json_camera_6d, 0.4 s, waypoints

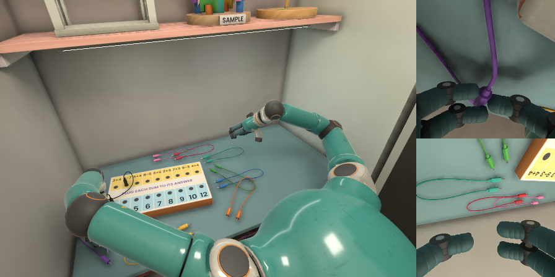R 128 -15 993, -50 39 77, -81 9 -58, 22, tips 0 -20 129, 12 19 131, -12 19 131. L -340 364 747, 26 97 -4, 81 -19 56, 3, tips 0 10 129, 12 -14 131, -12 -4 127. Base. Camera 716, -4 -84 -54
{"right": {"position": [0.128, -0.015, 0.993], "rotation": [0.298, 0.916, -0.270, -0.811, 0.093, -0.577], "gripper": 0.022, "thumb": [0.000, -0.020, 0.129], "index": [0.012, 0.019, 0.131], "middle": [-0.012, 0.019, 0.131]}, "left": {"position": [-0.340, 0.364, 0.747], "rotation": [-0.533, 0.173, 0.828, 0.806, -0.195, 0.559], "gripper": 0.003, "thumb": [0.000, 0.010, 0.129], "index": [0.012, -0.014, 0.131], "middle": [-0.012, -0.004, 0.127]}, "base": [0.000, 0.000, 0.000]}

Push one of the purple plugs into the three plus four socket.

{"right": {"position": [0.128, -0.015, 0.993], "rotation": [0.298, 0.916, -0.270, -0.811, 0.093, -0.577], "gripper": 0.022, "thumb": [0.000, -0.020, 0.129], "index": [0.012, 0.019, 0.131], "middle": [-0.012, 0.019, 0.131]}, "left": {"position": [-0.341, 0.348, 0.737], "rotation": [-0.533, 0.174, 0.828, 0.805, -0.195, 0.560], "gripper": 0.003, "thumb": [0.000, 0.010, 0.129], "index": [0.012, -0.012, 0.131], "middle": [-0.012, -0.007, 0.128]}, "base": [0.000, 0.000, 0.000]}
